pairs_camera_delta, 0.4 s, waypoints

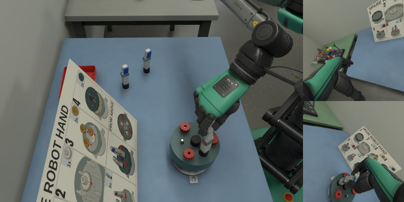R 131 61 585, -5 64 76, -85 37 -37, 7, tips 15 32 124, 16 63 125, 7 45 62, -10 43 56, -22 42 51. L 332 223 400, -2 62 78, 75 -51 42, 96, tips 15 12 123, 21 -106 124, 4 -106 125, -12 -107 122, -28 -104 102. Base. Camera 686, 2 -62 -78

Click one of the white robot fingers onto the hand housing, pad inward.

R: position x=-10 y=-44 z=-10 rotation rx=+0.3 ry=-0.3 rz=-1.1 grip=+12 thumb thumb_x=+0 thumb_y=-10 thumb_z=+0 index index_x=-1 index_y=+9 index_z=+0 middle middle_x=+0 middle_y=-1 middle_z=+6 ring ring_x=+0 ring_y=-3 ring_z=+3 little little_x=+0 little_y=-1 little_z=+4 | L: position x=+1 y=+0 z=+0 | base forward=+0 left=+0 turn_left=+0.0
